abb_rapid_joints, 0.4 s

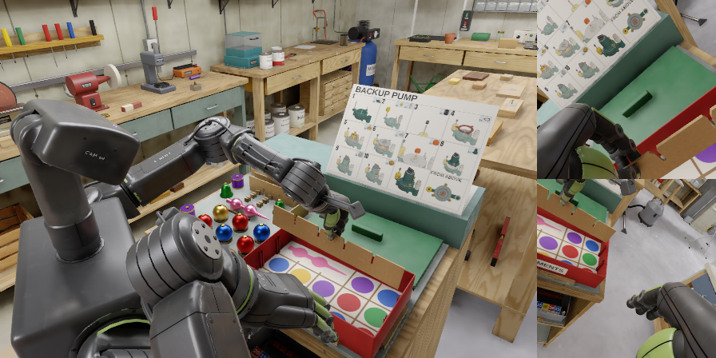R joints 145 78 -72 142 -59 108 -110, 218 -259 1124, 0 0 -100, 100 0 0, 96, tips 15 -12 123, 21 106 124, 4 106 125, -13 107 122, -28 104 102. L joints 109 6 -92 90 68 -102 99, 508 -16 1020, 5 9 -99, -93 -36 -8, 0, tips 15 -41 124, 23 -54 125, 6 -54 125, -10 -43 56, -22 -42 51. Torso joints 344. Base. Camera 72 -526 1531, 41 77 -48, 87 -49 -3
T_ROB_R: MoveAbsJ [144.7,77.8,-71.8,142.2,-58.5,107.8,-110.0], vmax, fine, tool0;
T_ROB_R: g_MoveTo 96.0;
T_ROB_R: Set_thumb [14.9,-12.0,123.1];
T_ROB_R: Set_index [21.1,105.6,124.2];
T_ROB_R: Set_middle [3.9,106.3,125.3];
T_ROB_R: Set_ring [-12.5,106.7,121.6];
T_ROB_R: Set_little [-28.2,104.4,102.2];
T_ROB_L: MoveAbsJ [108.7,6.2,-92.5,90.0,68.3,-102.1,98.8], vmax, fine, tool0;
T_ROB_L: g_MoveTo 0.0;
T_ROB_L: Set_thumb [15.1,-40.6,123.8];
T_ROB_L: Set_index [23.3,-53.8,125.2];
T_ROB_L: Set_middle [6.5,-53.5,124.7];
T_ROB_L: Set_ring [-9.9,-42.7,56.0];
T_ROB_L: Set_little [-21.8,-41.6,50.9];
Set_torso [343.8];
Set_base [0.0,0.0,0.0];

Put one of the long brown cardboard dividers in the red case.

T_ROB_R: MoveAbsJ [144.7,77.9,-71.8,142.2,-58.6,107.8,-110.1], vmax, fine, tool0;
T_ROB_L: MoveAbsJ [108.5,7.0,-92.2,91.9,66.6,-100.7,100.1], vmax, fine, tool0;
T_ROB_L: Set_thumb [17.1,-56.3,117.6];
T_ROB_L: Set_index [21.7,-46.1,122.2];
T_ROB_L: Set_middle [5.4,-46.3,121.8];
T_ROB_L: Set_ring [-10.4,-42.2,56.6];
T_ROB_L: Set_little [-21.1,-40.8,51.5];
Set_base [0.0,-0.2,0.0];
